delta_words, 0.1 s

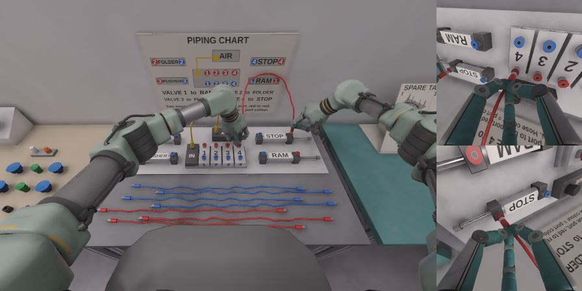R 332 557 574, -36 88 31, -60 -47 64, 0, tips 0 -2 143, 7 3 148, -7 3 148. L 87 559 511, 31 93 20, -76 37 -54, 0, tips 0 3 142, 7 -3 147, -7 -3 146. Base. Head 0 50. Camera 672, 0 77 64, 100 0 0

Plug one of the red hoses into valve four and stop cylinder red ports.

R right 1 down 5 near 1 tipnear 6 ccw 1 tipright 9 open 42t500521485i464480464m536480465 L left 1 down 5 near 1 tipnear 3 tipleft 6 open 37t500481486i466519468m534519468 B500500500
